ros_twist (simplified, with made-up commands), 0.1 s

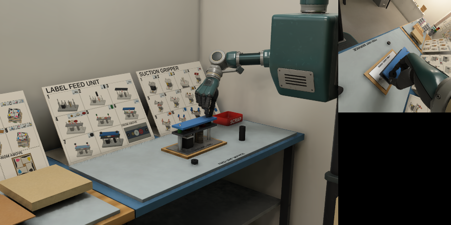R 544 -176 133, 1 1 -100, -24 97 1, 9, tips 15 30 124, 15 64 125, 7 45 63, -10 42 56, -22 41 51. Base. Camera -529 1175 597, 67 -70 -26, -72 -69 0

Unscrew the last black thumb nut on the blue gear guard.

twist: {linear: {x: 0.000, y: -0.003, z: -0.006}, angular: {x: -0.03, y: 0.00, z: 2.09}}
gripper: {position: 0.000}
thumb: {thumb_x: 0.000, thumb_y: 0.000, thumb_z: 0.000}
index: {index_x: 0.000, index_y: 0.000, index_z: 0.000}
middle: {middle_x: 0.000, middle_y: 0.000, middle_z: 0.000}
ring: {ring_x: 0.000, ring_y: 0.000, ring_z: 0.000}
little: {little_x: 0.000, little_y: 0.000, little_z: 0.000}
cmd_vel: {linear: {x: 0.000, y: 0.000}, angular: {z: 0.00}}
